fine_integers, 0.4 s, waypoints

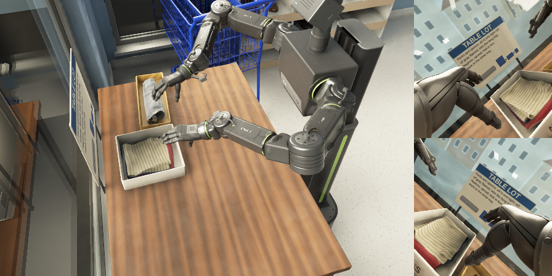R 603 -120 1014, 43 23 -87, 85 21 48, 81, tips 13 -10 103, 18 88 105, 3 90 105, -11 89 102, -23 86 87. L 601 113 1014, 43 -23 -87, -86 20 -48, 81, tips 12 10 103, 18 -89 104, 4 -89 105, -11 -90 102, -23 -86 87. Base. Camera 670 928 1906, -14 -66 -74, -97 24 -3
60348,-12006,101399,17197,22704,6747,8060,1267,-1008,10296,1756,8771,10469,344,8965,10498,-1060,8891,10198,-2314,8638,8657,60121,11307,101422,-17316,22678,-6783,8060,1219,1025,10328,1750,-8884,10429,359,-8908,10546,-1076,-9000,10249,-2278,-8571,8693,0,0,0

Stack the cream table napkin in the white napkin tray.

55490,-14905,102399,17452,23237,6170,8049,1269,-978,10361,1752,8927,10468,350,8993,10470,-1064,8961,10226,-2340,8825,8616,54549,13746,102422,-17431,22836,-6600,8060,1226,1033,10335,1742,-8893,10460,365,-8935,10541,-1099,-9045,10253,-2305,-8737,8584,7,-7,1
